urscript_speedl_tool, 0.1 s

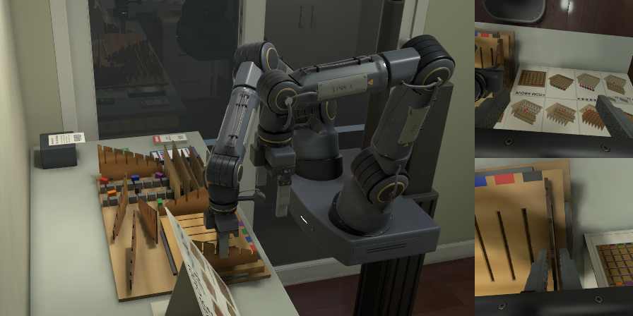R -4 903 1212, 0 100 0, 28 0 -96, 14. L 91 641 1052, 0 100 0, 29 0 -96, 110. Base. Camera 987, 2 47 88, 100 -4 0

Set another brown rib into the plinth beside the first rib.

speedl(in_tool([-0.002, -0.004, -0.069, 0.00, 0.00, 0.00]), a=5) # right
rq_move(223) # right
speedl(in_tool([0.000, 0.000, 0.000, 0.00, 0.00, 0.00]), a=5) # left
rq_move(0) # left
set_base([0.000, 0.000, 0.00])
